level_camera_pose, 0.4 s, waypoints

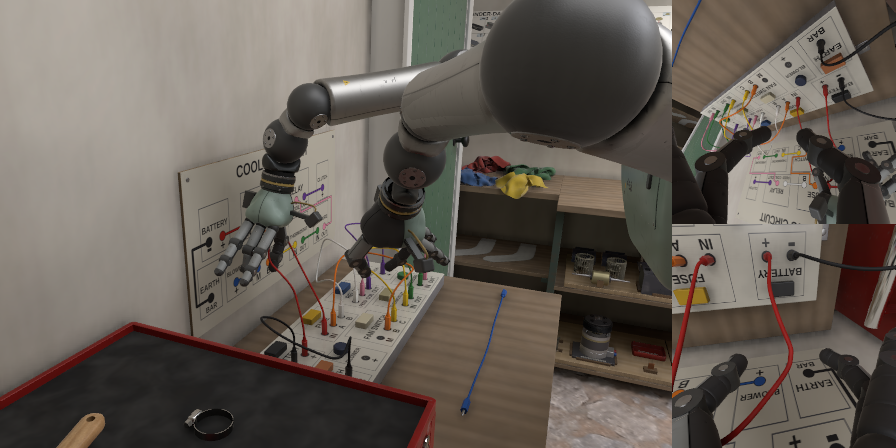R -132 362 900, -20 98 -9, -37 -16 -92, 72, tips 0 -46 145, 23 97 134, 0 43 147, -23 102 129. L 68 310 782, -12 83 54, -93 9 -35, 24, tips 0 22 144, 23 -103 129, 0 -20 146, -23 -102 129. Base. Camera 544, 0 29 96, 100 -1 0
R467590475480598491463484408072t500500500i500500500m500500500r500500500 L517577446488583554407509465024t500500500i500500500m500500500r500500500 B500500500

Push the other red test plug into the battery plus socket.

R467581475478597493464485408075t500497500i500505495m500501500r500501500 L518577445488583554407509465025
